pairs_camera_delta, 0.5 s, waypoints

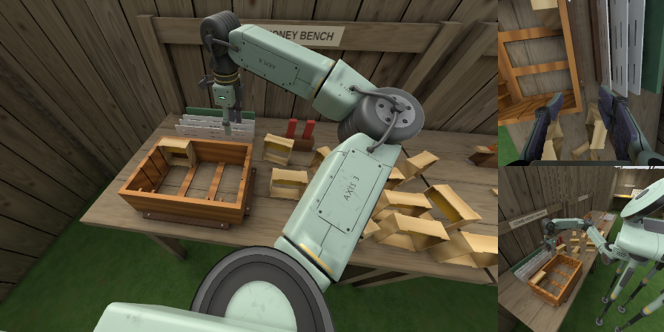R -58 -142 559, 1 59 80, 28 -77 57, 59. Base. Head 8 49. Camera 519, 0 -66 -75

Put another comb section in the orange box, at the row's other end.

position x=+155 y=-3 z=+21 rotation rx=-4.2 ry=+3.5 rz=+5.0
